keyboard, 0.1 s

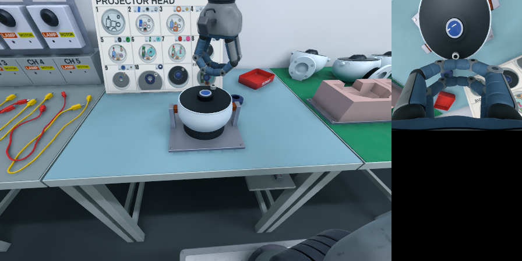R 54 174 410, 1 100 3, -90 0 44, 0, tips 18 -5 129, 18 5 129, -18 5 129, -18 -5 129. Base. Head -4 43. Camera 1071, 0 68 73, 100 0 0

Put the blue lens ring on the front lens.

> thumb 0 -9 10 index 0 10 13 middle 0 9 13 ring 0 -9 12
